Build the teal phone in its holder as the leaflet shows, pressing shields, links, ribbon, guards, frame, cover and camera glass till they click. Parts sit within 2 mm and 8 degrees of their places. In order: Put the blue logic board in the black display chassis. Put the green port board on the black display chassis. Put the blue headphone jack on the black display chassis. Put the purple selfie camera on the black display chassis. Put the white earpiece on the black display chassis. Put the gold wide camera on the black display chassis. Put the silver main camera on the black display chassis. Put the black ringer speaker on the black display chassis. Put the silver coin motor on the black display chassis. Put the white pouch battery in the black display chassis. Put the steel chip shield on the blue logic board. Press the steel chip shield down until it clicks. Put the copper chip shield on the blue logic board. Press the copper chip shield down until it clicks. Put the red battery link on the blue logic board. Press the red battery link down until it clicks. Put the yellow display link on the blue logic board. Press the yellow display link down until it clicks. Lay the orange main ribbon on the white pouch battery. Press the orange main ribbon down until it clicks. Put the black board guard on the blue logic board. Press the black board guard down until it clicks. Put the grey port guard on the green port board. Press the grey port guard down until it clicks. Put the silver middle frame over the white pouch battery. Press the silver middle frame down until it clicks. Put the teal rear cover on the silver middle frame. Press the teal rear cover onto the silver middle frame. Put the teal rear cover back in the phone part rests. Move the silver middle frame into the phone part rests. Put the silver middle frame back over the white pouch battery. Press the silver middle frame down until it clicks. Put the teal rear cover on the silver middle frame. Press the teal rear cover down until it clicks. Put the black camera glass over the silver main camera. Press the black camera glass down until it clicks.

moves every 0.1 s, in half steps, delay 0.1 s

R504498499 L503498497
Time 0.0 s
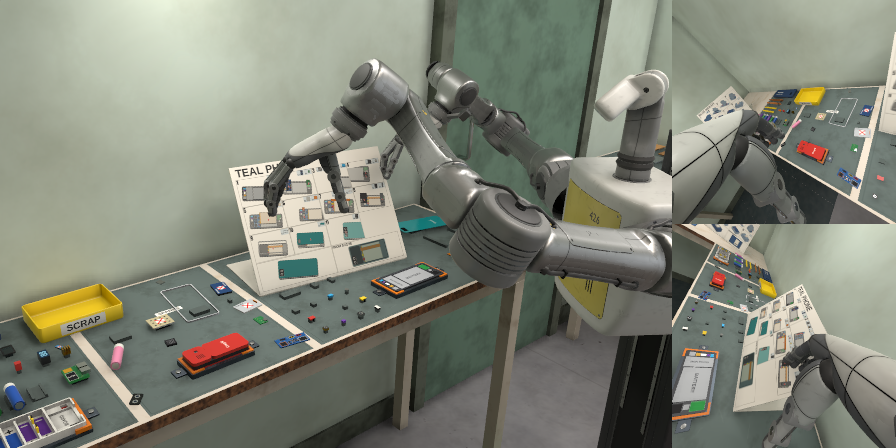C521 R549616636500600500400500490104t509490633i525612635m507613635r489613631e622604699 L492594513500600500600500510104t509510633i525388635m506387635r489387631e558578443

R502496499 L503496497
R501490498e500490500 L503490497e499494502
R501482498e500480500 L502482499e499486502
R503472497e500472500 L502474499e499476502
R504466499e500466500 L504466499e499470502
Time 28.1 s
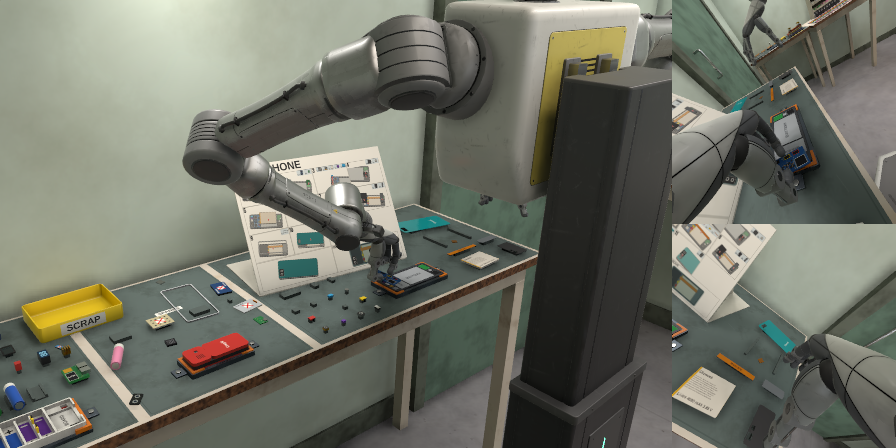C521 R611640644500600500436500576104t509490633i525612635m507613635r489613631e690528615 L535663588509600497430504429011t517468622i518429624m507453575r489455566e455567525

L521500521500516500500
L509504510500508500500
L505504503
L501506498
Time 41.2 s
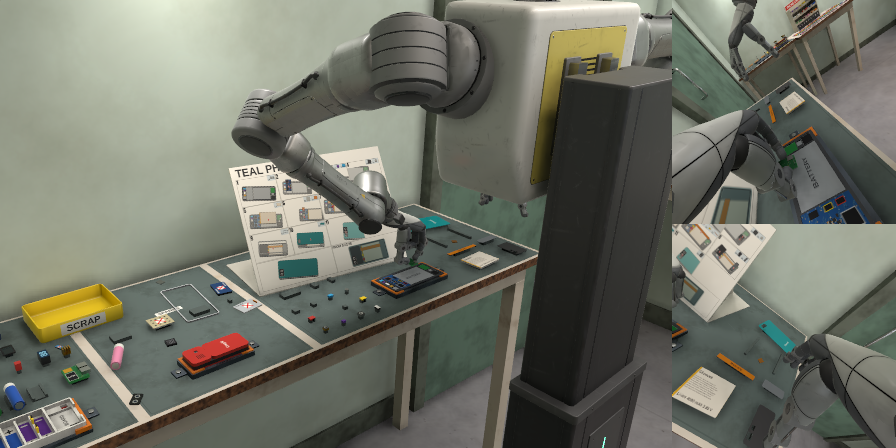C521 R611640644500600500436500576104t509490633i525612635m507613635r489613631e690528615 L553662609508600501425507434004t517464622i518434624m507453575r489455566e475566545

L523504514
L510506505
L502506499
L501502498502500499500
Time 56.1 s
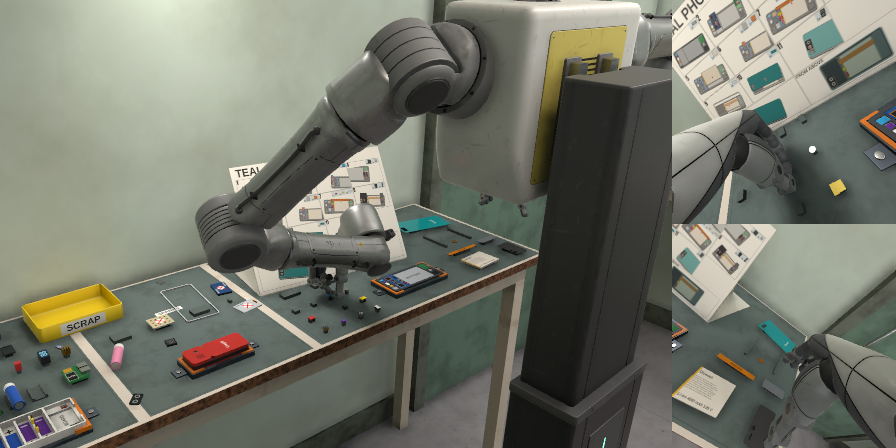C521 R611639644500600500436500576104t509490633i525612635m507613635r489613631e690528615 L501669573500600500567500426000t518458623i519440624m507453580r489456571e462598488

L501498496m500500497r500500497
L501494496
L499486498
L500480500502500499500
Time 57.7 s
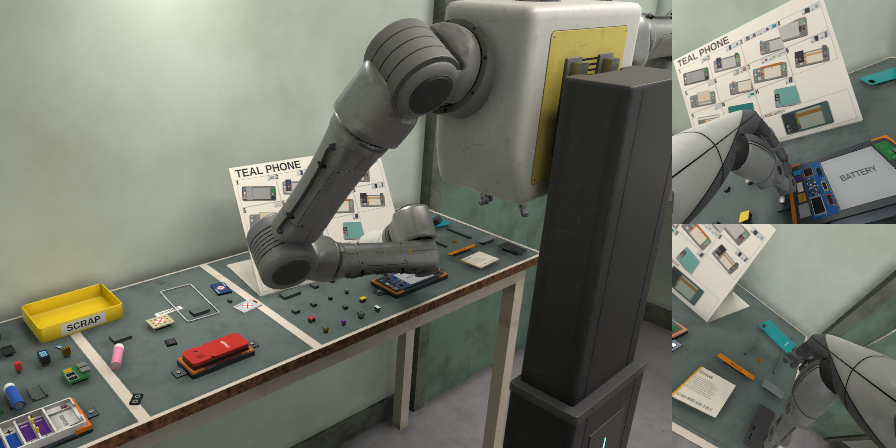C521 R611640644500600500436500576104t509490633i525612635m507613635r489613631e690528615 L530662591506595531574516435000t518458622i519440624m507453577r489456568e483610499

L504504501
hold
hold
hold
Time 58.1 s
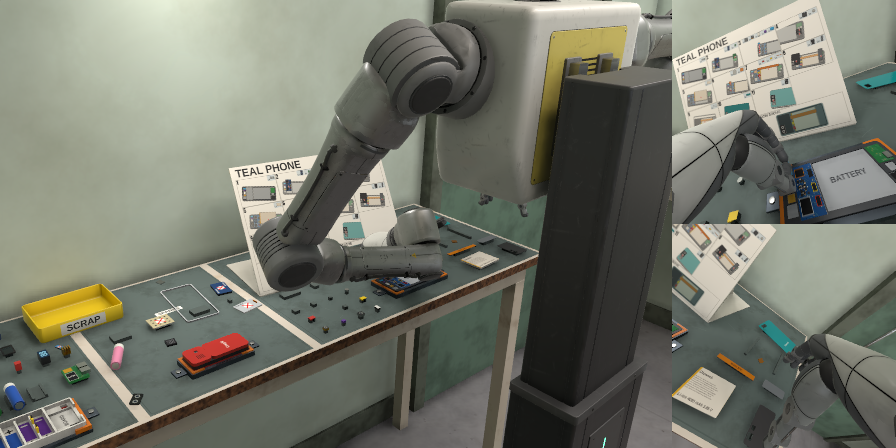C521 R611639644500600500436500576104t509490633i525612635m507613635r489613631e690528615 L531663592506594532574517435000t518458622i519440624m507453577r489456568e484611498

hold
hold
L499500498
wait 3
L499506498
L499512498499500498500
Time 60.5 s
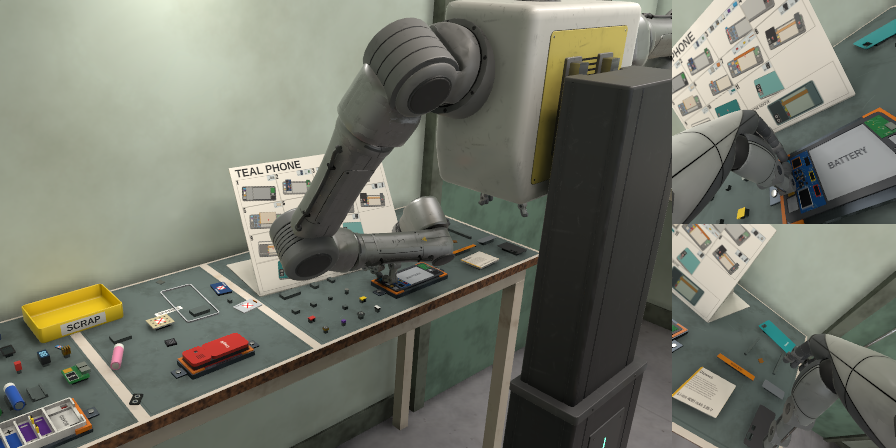C521 R611639644500600500436500576104t509490633i525612635m507613635r489613631e690528615 L531668591497600503574504433000t518458622i519440624m507453576r489456568e490610508

Lt500499500
Lt500500501i500499500
Lt500501500
Li500498500
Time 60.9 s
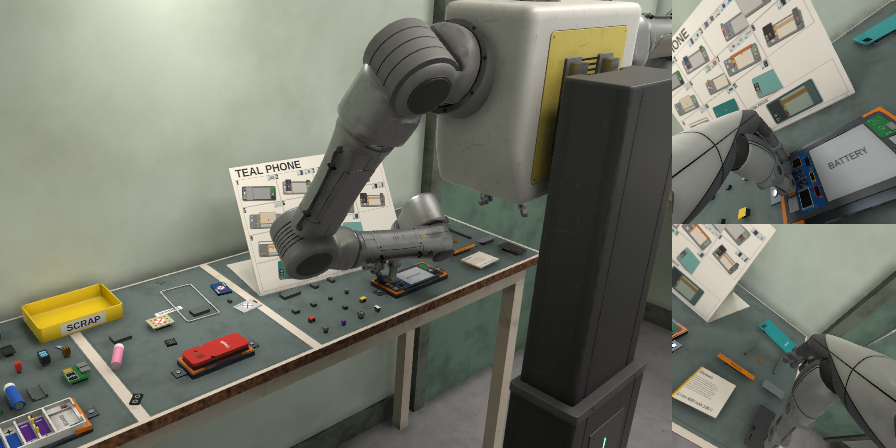C521 R611639644500600500436500576104t509490633i525612635m507613635r489613631e690528615 L531668591498600503574504433000t518458622i519439623m507453576r489456568e490610508

Lt500503500
Lt499505500i499496500
Lt499506501i499494501
Lt499506501i499494501
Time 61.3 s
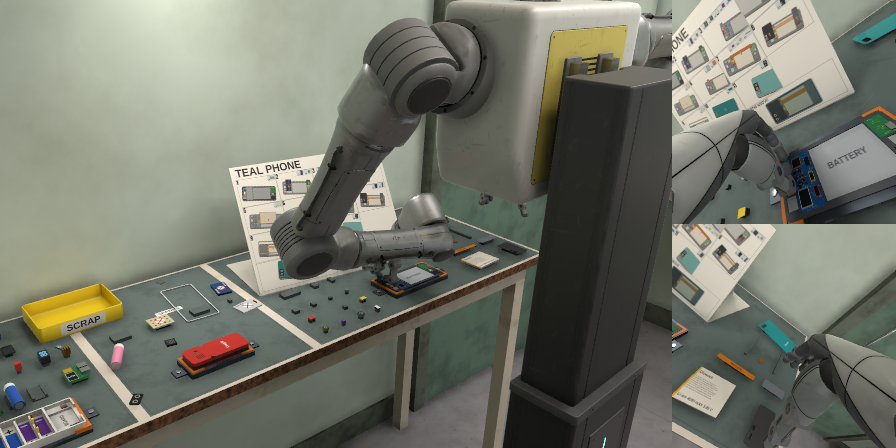C521 R611640644500600500436500576104t509490633i525612635m507613635r489613631e690528615 L531668591498600503574504433000t518460622i519437623m507453576r489456568e490610508

Lt499505501i499495501
L499500498500500500500i499496501
L499494498
L497484497499500498500t500502500i500499500m500500504r500500504
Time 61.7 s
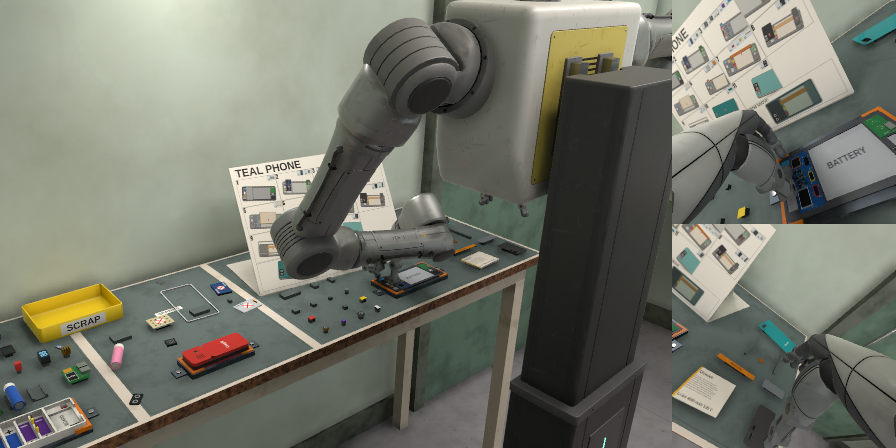C521 R611639644500600500436500576104t509490633i525612635m507613635r489613631e690528615 L531668591498600503574503432005t517464622i518432624m507453576r489456568e490610508

L494472495t500498499i500502499m500500503r500500502
L491466492498500499500i500503499m500500501r500500501
L491466490498500499500t500499500i500501500m500499502r500500501
L490470488497500497500e484492501
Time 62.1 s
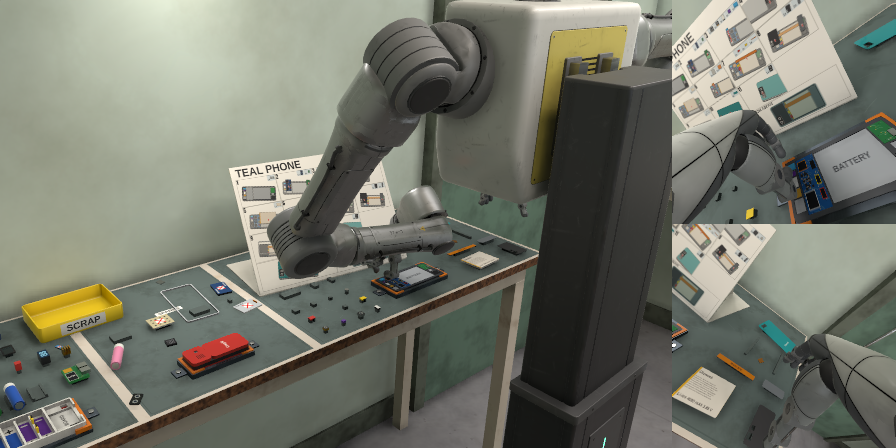C521 R611639644500600500436500576104t509490633i525612635m507613635r489613631e690528615 L530663590499600501574502432004t517464621i518433623m507453578r489456570e488609508

L493478492t500499500i500501500m500500501r500500499e486492502
L494486494t500500501i500501500m500500501r500500501
Lt500499500r500500501
Lt500499500i500502500m500500499r500500499
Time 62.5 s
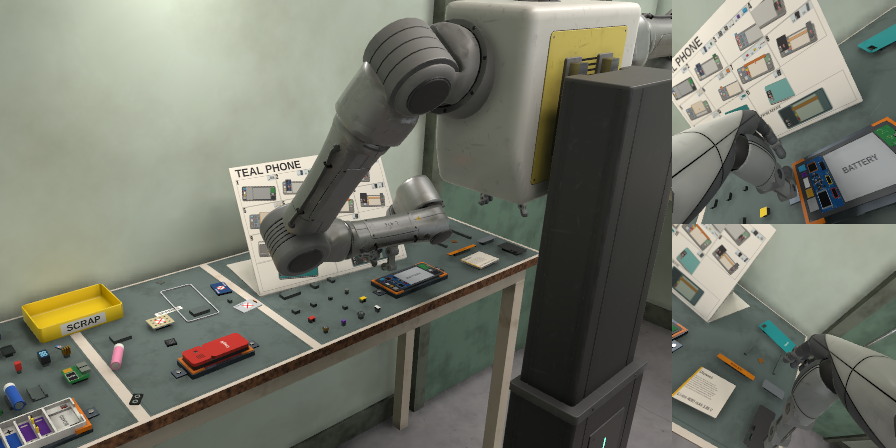C521 R611639644500600500436500576104t509490633i525612635m507613635r489613631e690528615 L528659589500600500574500432004t517463622i518433623m507453580r489457571e486608508

Lt500499500i500501500m499500500r499500500
Lt500501500i500501500r500500501
Lm500500501r500500501
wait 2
L497498490500508500500
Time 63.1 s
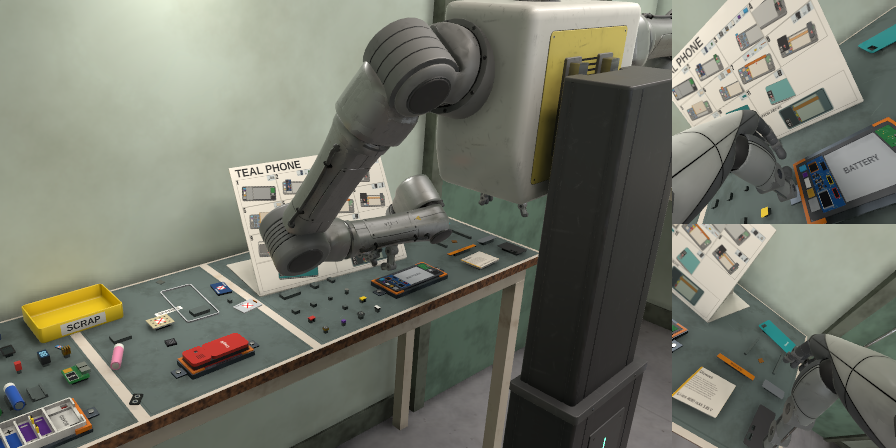C521 R611639644500600500436500576104t509490633i525612635m507613635r489613631e690528615 L529659589500600500574500432004t517464622i518434624m507453580r489456571e486608508

L493498483500516500500
L485498473500528500500
L483500465500536500500
L481500464500538500500e434468470
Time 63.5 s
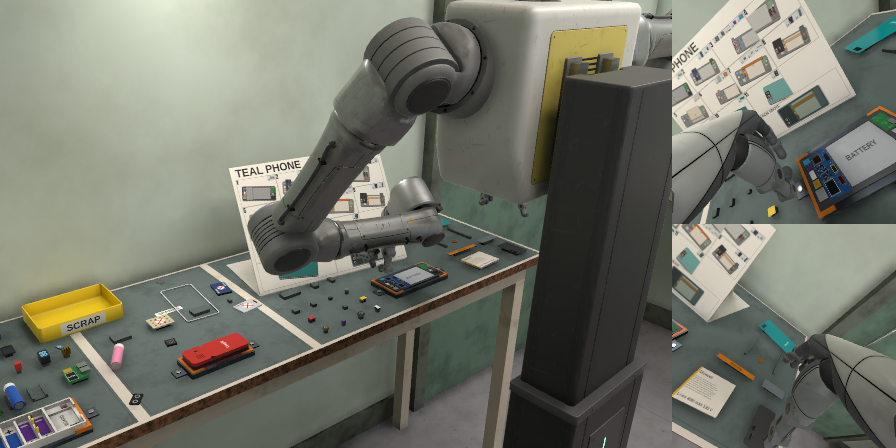C521 R611639644500600500436500576104t509490633i525612635m507613635r489613631e690528615 L526659584500600500558500418004t517464622i518434624m507453580r489456571e477605503

L483500463500538500500e435464472
L483500463499540498500
L483500463499540498500
L483500463499538498500
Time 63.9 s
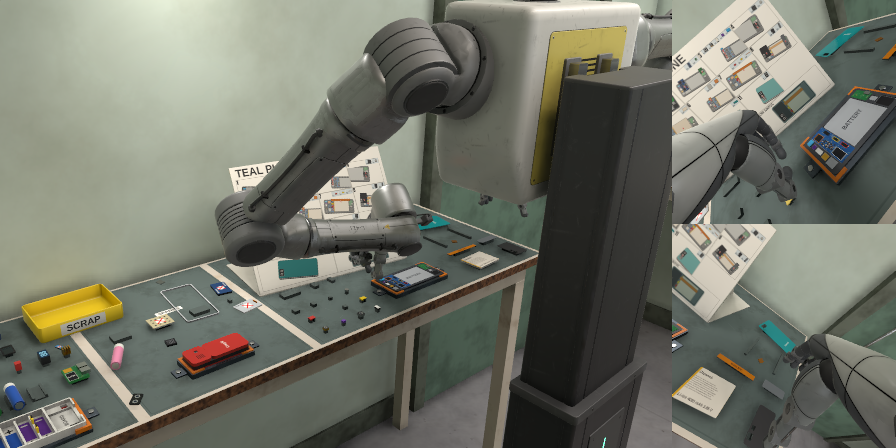C521 R611640644500600500436500576104t509490633i525612635m507613635r489613631e690528615 L523659578500600500536500407004t517464622i518434624m507453580r489456571e465598496

L483498463500538500500e445454471
L483498463502540499500e448450474
L481500464501540498500
L481500464499538498500
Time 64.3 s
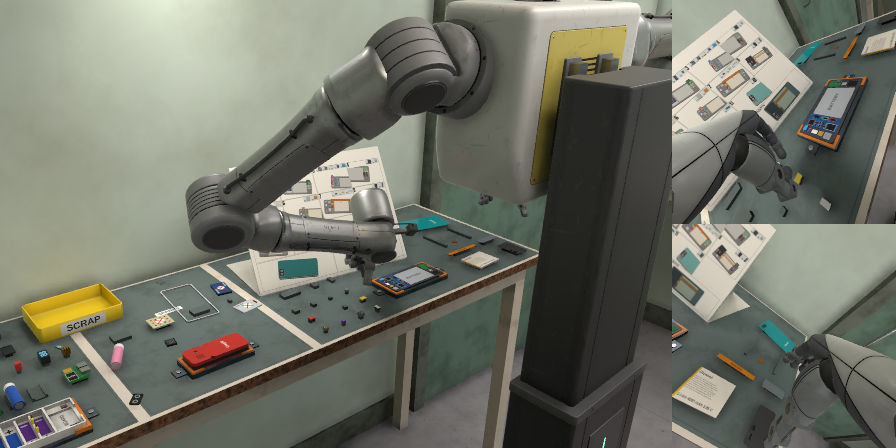C521 R611640644500600500436500576104t509490633i525612635m507613635r489613631e690528615 L518659570500600501505501400004t517464622i518434624m507453580r489456571e454589490

L481500464499538498500
L481500466499540498500
L483500463499540498500
L483500463500538500500e465444494
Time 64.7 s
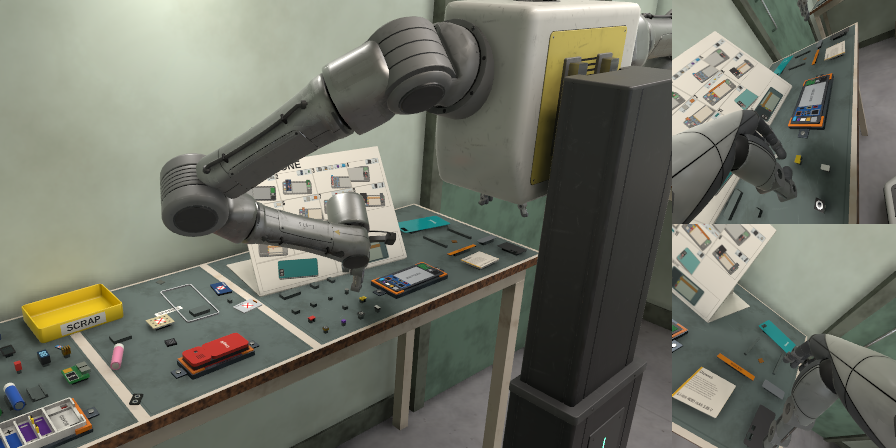C521 R611639644500600500436500576104t509490633i525612635m507613635r489613631e690528615 L515659564500600500481500402004t517464622i518434624m507453580r489456571e447579485

L483500463500538500500e468444497
L481500466500540500500
L481500466499540498500
L483500463498538499500
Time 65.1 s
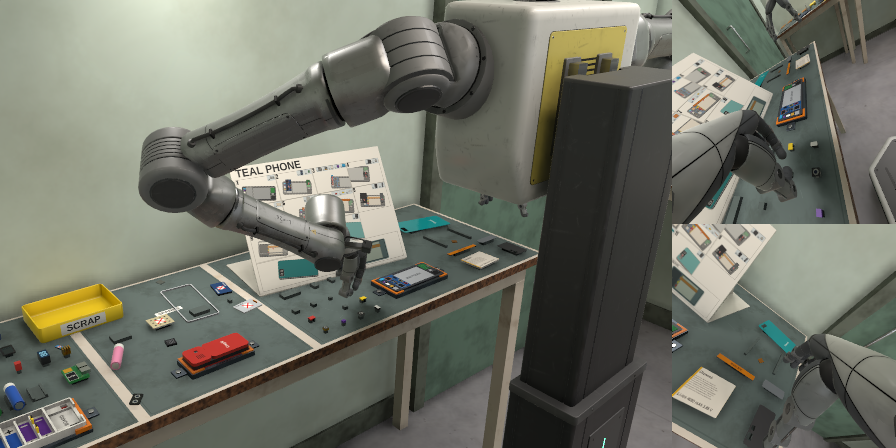C521 R611639644500600500436500576104t509490633i525612635m507613635r489613631e690528615 L512660557500600501454501411004t517464622i518434624m507453580r489456571e441568484

L481500464498538499500
L481500466500540500500
L481500466500538500500
L487500472498530501500
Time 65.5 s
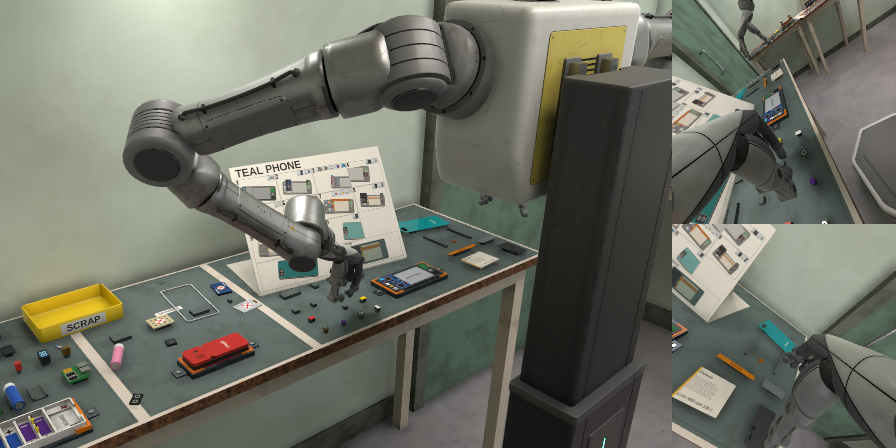C521 R611640644500600500436500576104t509490633i525612635m507613635r489613631e690528615 L508660550500600501430500429004t517464622i518434624m507453580r489456571e437558486

L490500480498520499500
L494500487499512498500
L496500493500508500500
L498500494
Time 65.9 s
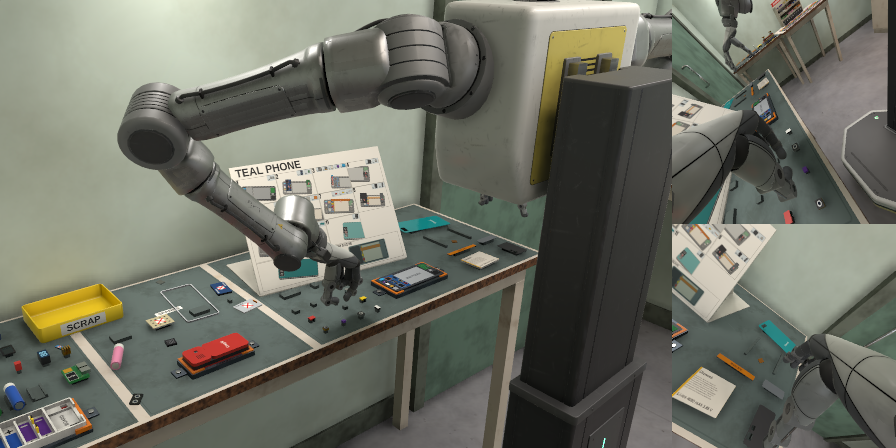C521 R611640644500600500436500576104t509490633i525612635m507613635r489613631e690528615 L506660548500600500424500435004t517464622i518434624m507453580r489456571e436554488

hold
hold
L501498498
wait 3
L504508493500504500500
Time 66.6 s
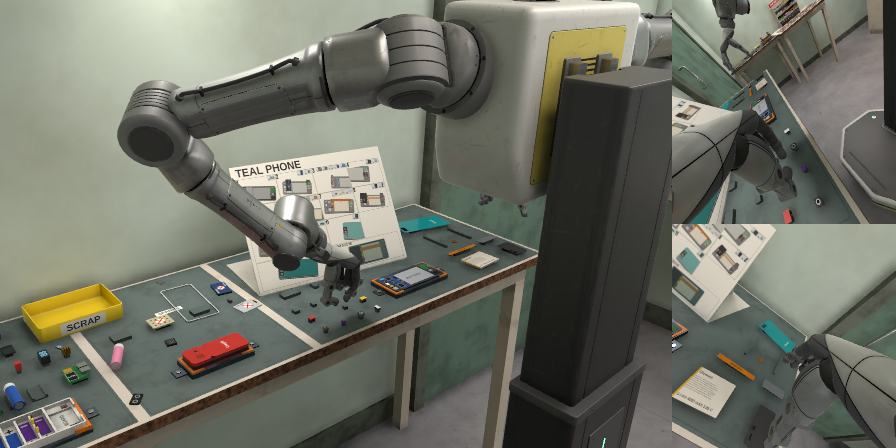C521 R611639644500600500436500576104t509490633i525612635m507613635r489613631e690528615 L506660548500600500424500435004t517464622i518434624m507453580r489456571e436554489

L509520487500506500500
L511534482500508500500
L511540482500508500500
L509532487
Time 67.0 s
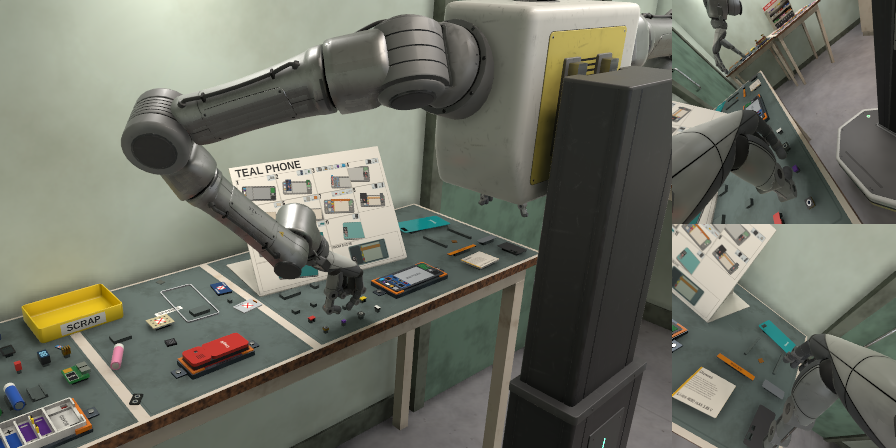C521 R611640644500600500436500576104t509490633i525612635m507613635r489613631e690528615 L508666545500600500421500439004t517464622i518434624m507453580r489456571e437559489

L504520493
L501512498
L499506498
L499502498
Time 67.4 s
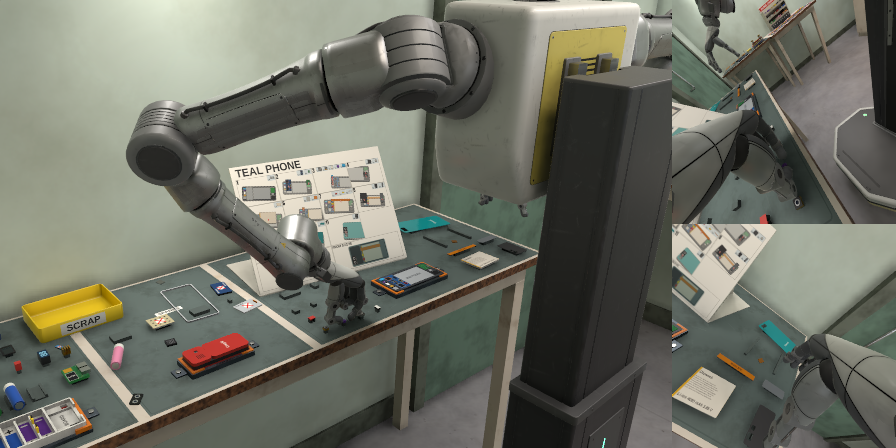C521 R611639644500600500436500576104t509490633i525612635m507613635r489613631e690528615 L509669544500600500420500440004t517464622i518434624m507453580r489456571e438562489

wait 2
Lt500499500i500502500
Lt501496500i501505500
hold
Lt501496500i501505500
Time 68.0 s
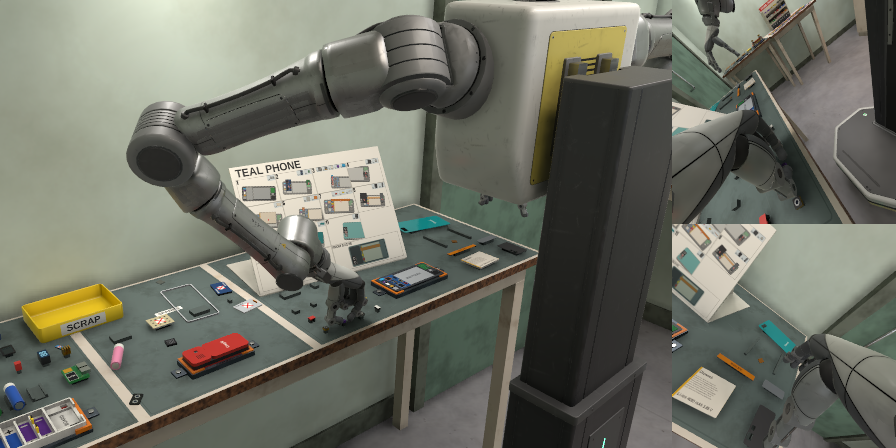C521 R611639644500600500436500576104t509490633i525612635m507613635r489613631e690528615 L509669544500600500420500440000t518461622i519438624m507453580r489456571e438562489

Lt500496500i500505500
Lt501496500i500505500
Lt500501500i500501500
Lt500499499i500502498m500500499r500500499
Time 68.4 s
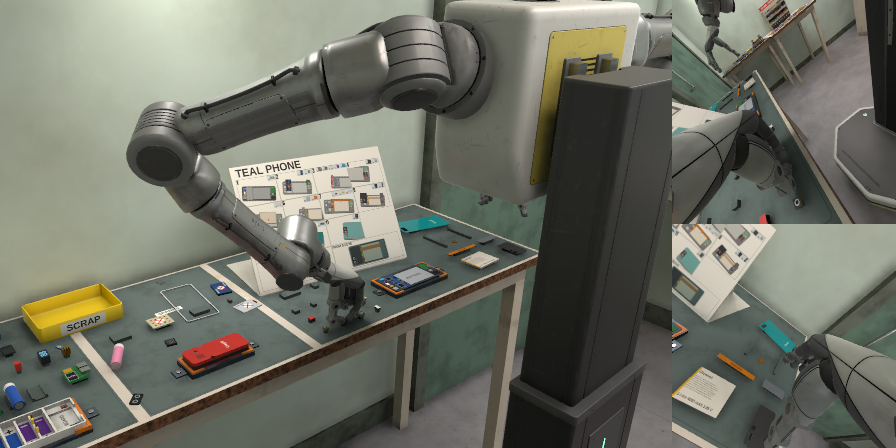C521 R611639644500600500436500576104t509490633i525612635m507613635r489613631e690528615 L509669544500600500420500440000t518459623i519441625m507453580r489456571e438562489

Lt500498499m500500498r500500498
L499496498t500497499i500502499m500500497r500500497
L499492498
L499488498m500500498
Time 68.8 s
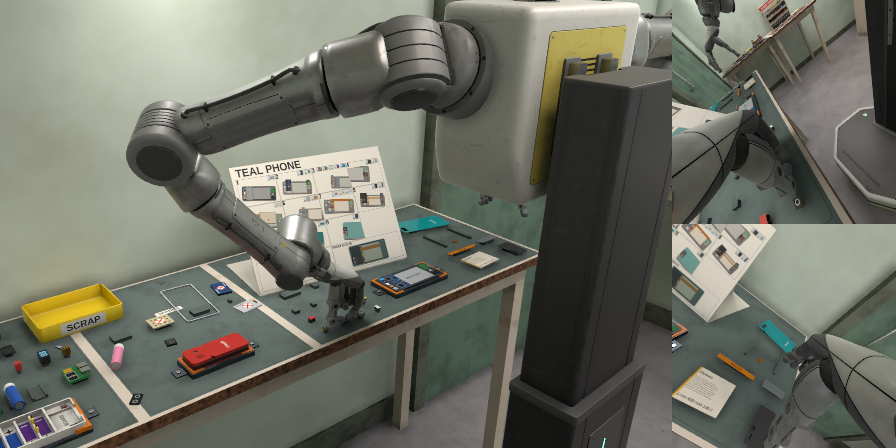C521 R611640644500600500436500576104t509490633i525612635m507613635r489613631e690528615 L509669544500600500420500440000t518459622i519441624m507453577r489456569e438561489

L501482498r500500499
L502472501499500498500
L505468509498498494500
L516476531496496489500
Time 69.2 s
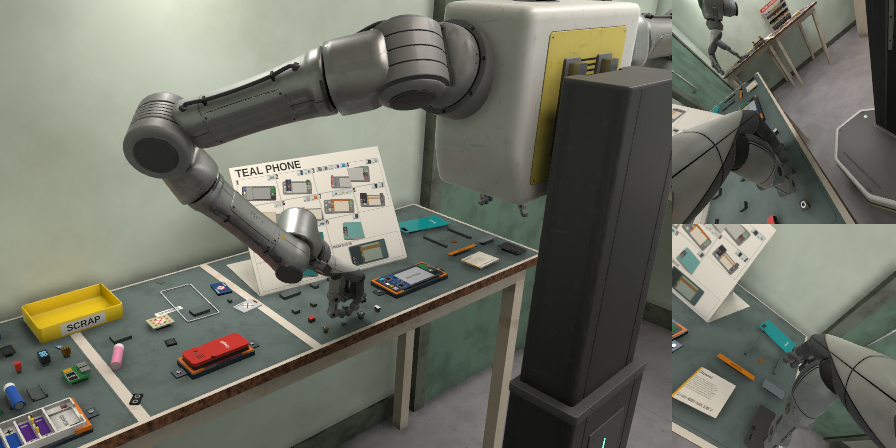C521 R611639644500600500436500576104t509490633i525612635m507613635r489613631e690528615 L510663546503600499421501439000t518459622i519441624m507453576r489456568e437557490

L528484556493494485500
L539492580492492481500
L546498595492490480500
L549500600492490480500
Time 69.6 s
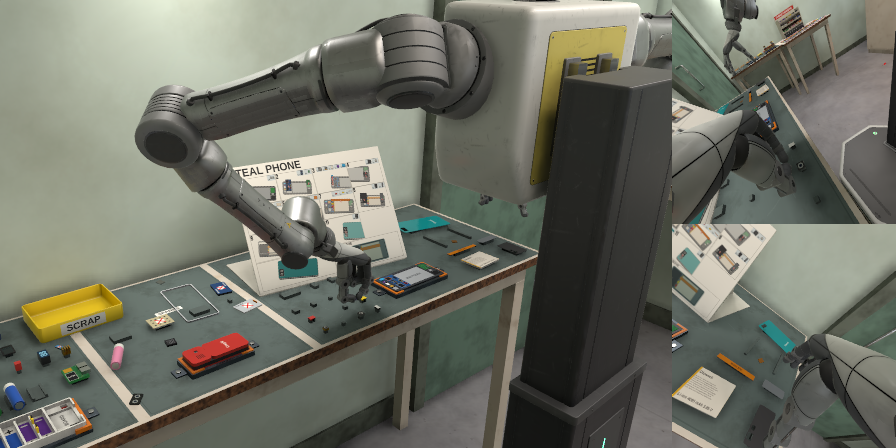C521 R611640644500600500436500576104t509490633i525612635m507613635r489613631e690528615 L517662560514599494424507435000t518459622i519441624m507453576r489456568e441559504

L549498600490490480500
L549498600490490480500
L548498596490490482500
L537500574493492485500
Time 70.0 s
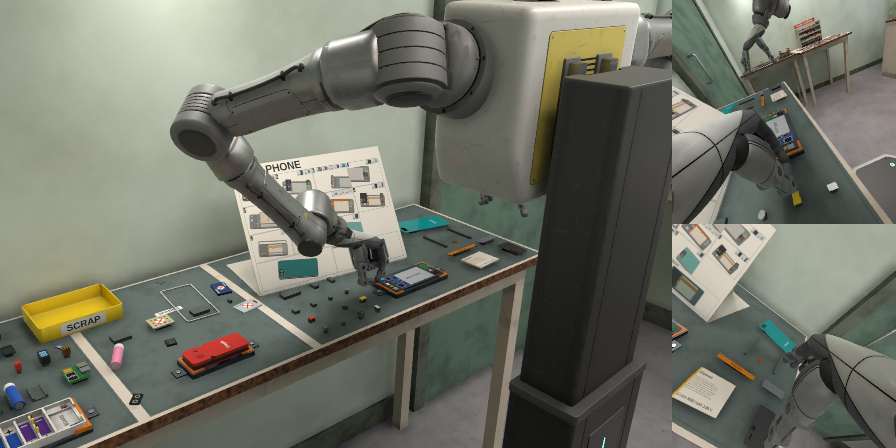C521 R611640644500600500436500576104t509490633i525612635m507613635r489613631e690528615 L528662581529595487430511429000t518459622i519441624m507453576r489456568e451560523

L526500551497494490500
L514504525498496494500
L505506511499498496500
L501506502
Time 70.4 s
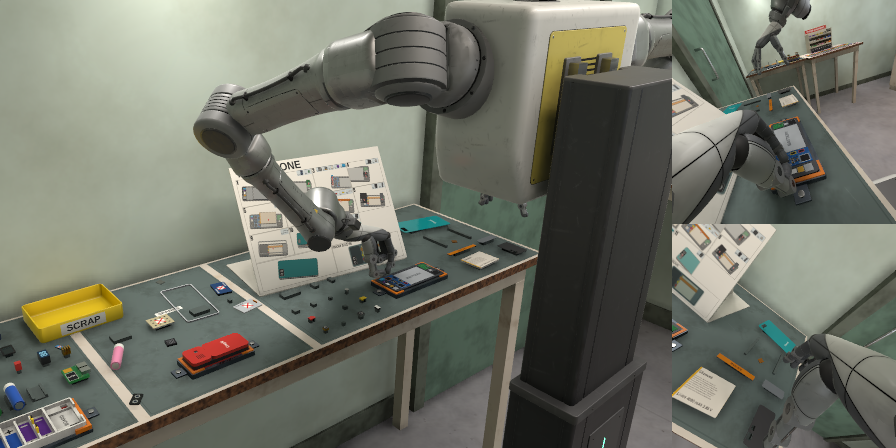C521 R611639644500600500436500576104t509490633i525612635m507613635r489613631e690528615 L533663589534593485433513427000t518459622i519441624m507453576r489456568e456562529

L500504500
hold
hold
hold
hold
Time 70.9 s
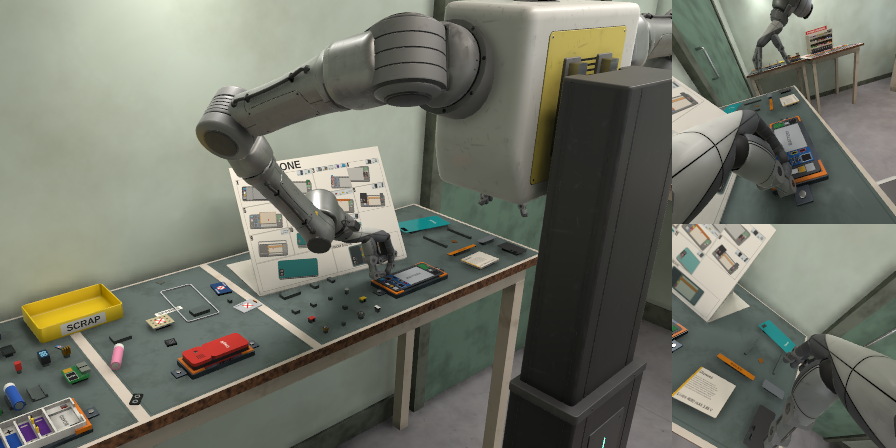C521 R611640644500600500436500576104t509490633i525612635m507613635r489613631e690528615 L533664589534593485433513427000t518459622i519441624m507453576r489456568e457563529

hold
L501506496
L503514497
L503516497
L501512498
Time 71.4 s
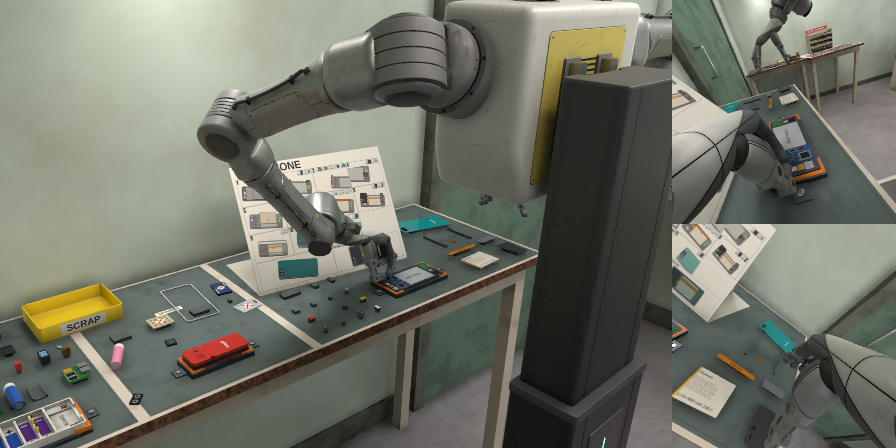C521 R611640644500600500436500576104t509490633i525612635m507613635r489613631e690528615 L533666589534593485433513427000t518459622i519441624m507453576r489456568e458565529

L499508498501500502500
L499506498
L498502499
L496500501
